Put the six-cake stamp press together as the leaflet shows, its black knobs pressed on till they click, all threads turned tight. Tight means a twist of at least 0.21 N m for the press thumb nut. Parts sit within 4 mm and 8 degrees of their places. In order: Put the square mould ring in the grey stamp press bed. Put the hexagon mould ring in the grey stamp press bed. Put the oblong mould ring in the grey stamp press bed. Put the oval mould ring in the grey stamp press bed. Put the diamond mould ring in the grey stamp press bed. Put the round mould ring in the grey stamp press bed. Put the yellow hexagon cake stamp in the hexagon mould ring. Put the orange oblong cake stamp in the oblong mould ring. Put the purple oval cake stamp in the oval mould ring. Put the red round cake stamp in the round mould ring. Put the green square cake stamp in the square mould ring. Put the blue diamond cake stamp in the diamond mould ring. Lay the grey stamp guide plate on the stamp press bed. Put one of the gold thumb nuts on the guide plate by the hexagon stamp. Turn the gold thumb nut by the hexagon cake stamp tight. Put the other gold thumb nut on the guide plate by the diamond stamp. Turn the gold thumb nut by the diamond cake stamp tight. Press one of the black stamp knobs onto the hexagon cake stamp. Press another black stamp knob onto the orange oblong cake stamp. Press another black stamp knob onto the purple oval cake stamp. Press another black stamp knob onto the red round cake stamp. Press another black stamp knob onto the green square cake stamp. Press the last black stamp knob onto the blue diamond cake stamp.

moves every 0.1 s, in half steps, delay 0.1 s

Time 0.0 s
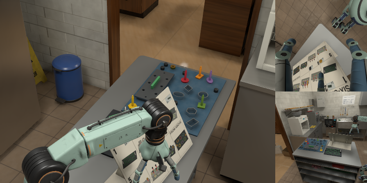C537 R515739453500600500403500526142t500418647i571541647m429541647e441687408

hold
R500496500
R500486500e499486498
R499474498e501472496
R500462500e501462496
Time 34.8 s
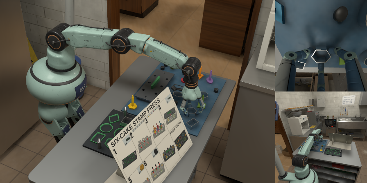C537 R569794596510599496581494558045t500469647i527515647m473516647e485719636

Rt500508497i489494496m510494496
Rm511494496
hold
hold
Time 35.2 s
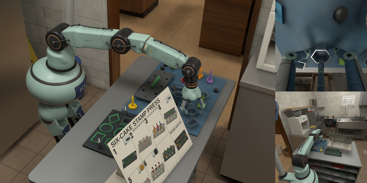C537 R569794596510599496581494558043t500470646i525515646m475515646e485719636

R496482501
R491462505
R471454519499502498500
R445458532500504500500
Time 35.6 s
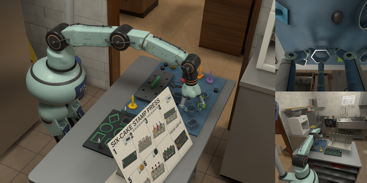C537 R566788598510599496582494557043t500470646i525515646m475515646e482708637

R421460536500512500500
R406468533500520500500
R394476524501526502500
R391480510501532502500
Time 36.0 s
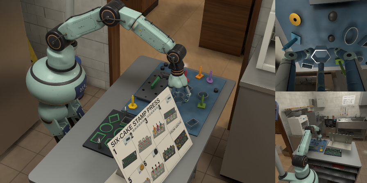C537 R546780604510599494589494546043t500470646i525515646m475515646e469681643

R392484495501534502500
R394488482501534502500
R398492463501534502500
R403494451501532502500
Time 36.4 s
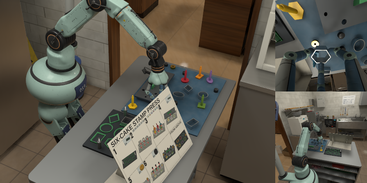C537 R523777600509599491597493522043t500470646i525515646m475515646e456667644

R407496441501532502500
R413498433501534502500
R421500424501534502500
R429502417501534502500
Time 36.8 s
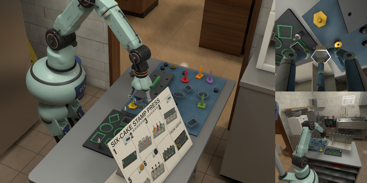C537 R506777588507599490600493500043t500470646i525515646m475515646e449664641

R433504411501534502500
R437506410498532501500i491494497
R441510408498532501500
R444510407498532501500
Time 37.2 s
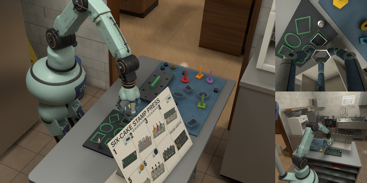C537 R491778566504599489596494473043t500470646i526514646m475515646e444667630

R445514409498528501500
R447516415498520501500
R452518428498510501500
R457520443498504501500
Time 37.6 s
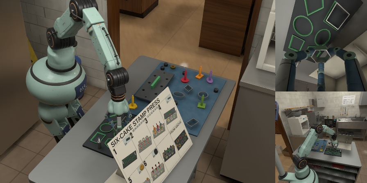C537 R479781547502599489591494458043t500470646i526514646m475515646e441674619

R468520462
R481516481
R491510493
hold
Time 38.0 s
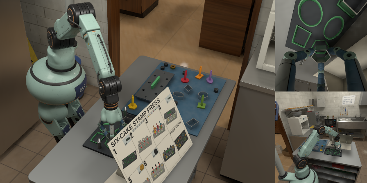C537 R475785541501599488590494457043t500470646i526514646m475515646e440676615

R500500500
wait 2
R500502500
R500506500502502499500
R500510500i490495496m509494497
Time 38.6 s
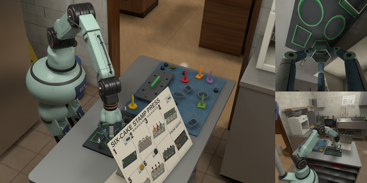C537 R474786541501599488590494457043t500470646i526514646m475515646e440677615

R500510500
R500510500503500501500
R501510502504502501500
R500512500502502499500
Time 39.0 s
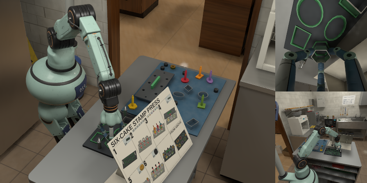C537 R475788541501600490590495456043t500470646i525514646m475514646e441679613

R498512501
R498510501
R500508500
R500510500
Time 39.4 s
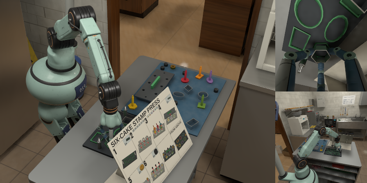C537 R474790542501600490589494456043t500470646i525514646m475514646e441679613

R500510500
R500510500
R500510500
R500510500
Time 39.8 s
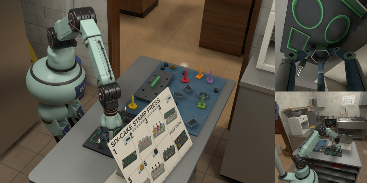C537 R474792542501600490589494456043t500470646i525514646m475514646e441680612

R500500500
hold
hold
hold
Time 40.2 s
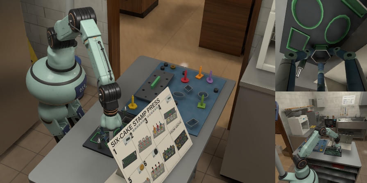C537 R474792542501600490590495456043t500470646i526514646m475514646e441680612

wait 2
Ri492494497
Rt500503499i496497499m504497498
R500498500t500499500i500501500m499500500
Rt500498500i502501500m498501500
R500494500t500498500i502502500m498501500
R500478500
R501460504t500499500m499501500
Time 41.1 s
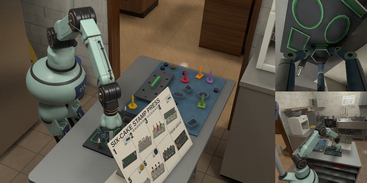C537 R474790542501600490589494456048t500467646i528516646m472515646e441679613

R508448523i501501500m498501500
R516444545t500499500i501501500m498502500
R523448572499498498500
R526458593i501500500
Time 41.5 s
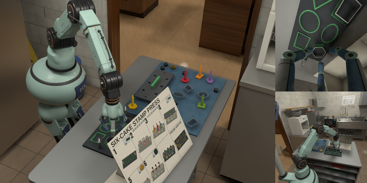C537 R477780548502599490590494456051t500467646i529517646m471517646e440673618

R532468599501498496500
R539474599501496496500
R549478597501494496500
R555482591501496496500
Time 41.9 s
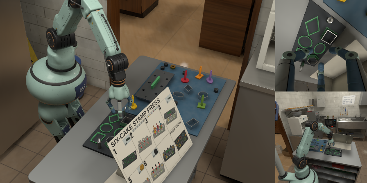C537 R484773570505599489590491458052t500466646i529517646m470517646e439662633

R566486585500496494500
R574490578500494494500
R585492568500494494500
R594496556500496494500
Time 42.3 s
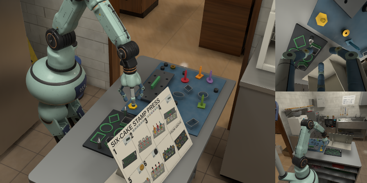C537 R499770588509599488592487462052t500466646i529517646m470517646e440658644

R599500540500496494500
R605502527500496494500
R608506511500496494500
R609510498500494494500
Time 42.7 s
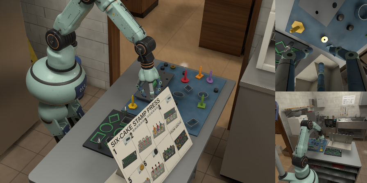C537 R524770597514598488592483465052t500466646i529517646m470517646e452664645

R606512482498494494500
R602516471497496492500
R601520461499496492500
R595524452499496492500
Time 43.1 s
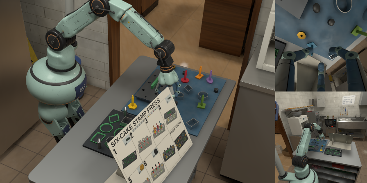C537 R547773592518598488593479468052t500466646i529517646m470517646e466679640

R589528446497496492500
R581532442
R566538445499498496500
R547540454
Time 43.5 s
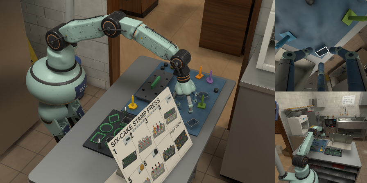C537 R563779582520597488593477470052t500466646i529517646m470517646e475696634

R527534469
R513528483
R506516492
hold
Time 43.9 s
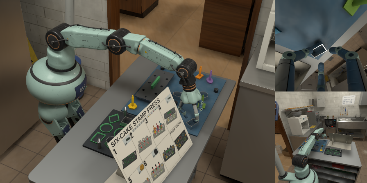C537 R569786577521597487593476471052t500466646i529517646m470517646e481717629

hold
hold
hold
R500510500
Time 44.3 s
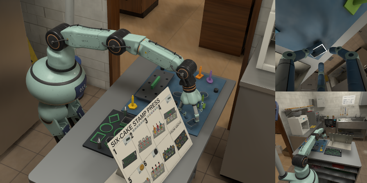C537 R569786577522597487592476471052t500466646i529517646m470517646e481717629

R499520498
R501526497500498500500
R499526498
R500522500
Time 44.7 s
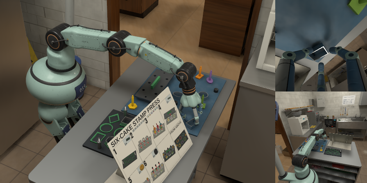C537 R569791577522597488593476472052t500466646i529517646m470517646e481719628

R500518500
R500512500
hold
hold
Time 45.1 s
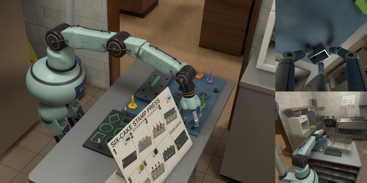C537 R569794577522597487593476472052t500466646i529517646m470517646e481720628

Rt500504500i496498500m504497500
Rm508495500
Rm503498500
Rt500504500i496498500m504498500
Rt500499500m499500500
Rt500499500i500500501m501500500
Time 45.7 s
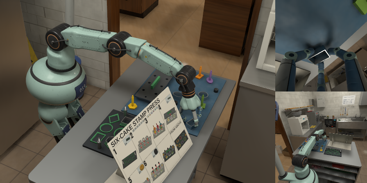C537 R569794577522597487593476472042t500471646i524514646m475515646e481720628

Rt500502499i497498498m505497498
Rt500507498i493496497m509495497
Rt500509498i490494496m511493496
hold
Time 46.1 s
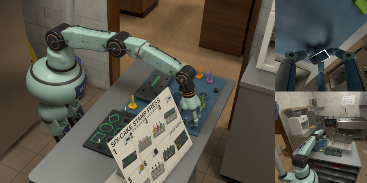C537 R569794577522597487593476472038t500471646i523513645m478514646e481720628

Rt500508498
hold
Rm508494497
R500498500
R500482500
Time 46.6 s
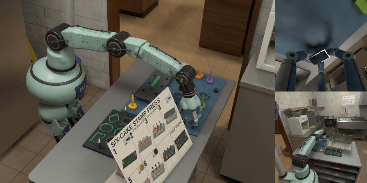C537 R569794577522597487593476471037t500472646i522513645m478513646e481720628

R500460500
R495438504i496498498
R489426510
R467432528
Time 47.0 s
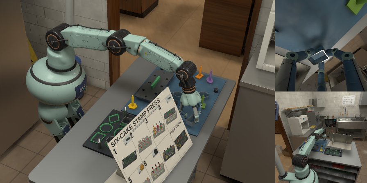C537 R568786577522597487593475472035t500472646i520511645m478514646e480715629

R446446546500498500500i496499499m508492496
R427456557500496500500
R417466559501492502500
R409474555501490504500
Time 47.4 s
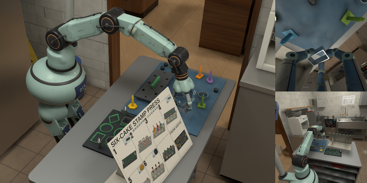C537 R555772587523596487593474474035t500472646i520511645m478514646e468682638

R405480548501490504500
R399484539503490503500
R397486532503490503500
R395490520503490503500t500508497m507491497
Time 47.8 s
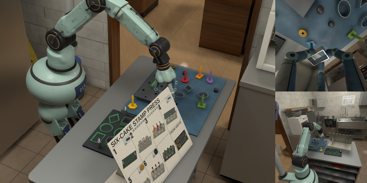C537 R534768596523597490595475481035t500472646i520511645m478513646e453665645

R393494510501490504500
R393500497502490506500
R393502484502490506500
R398504470503490503500
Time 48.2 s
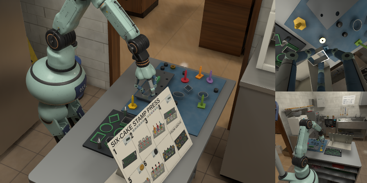C537 R511767597522597492596477488035t500473646i519512645m477513646e439656648

R403508458503490503500
R407512446501490504500
R414516437499490504500i498498499m508491495
R422518428501490502500
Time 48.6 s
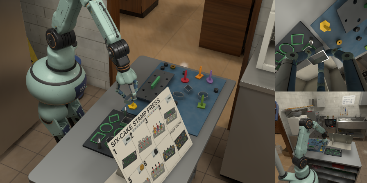C537 R490768587522597495597478495035t500473646i519512645m477513646e433655644

R428522421501490502500
R434524415499490503500
R438528414499490504500
R442532419501492502500
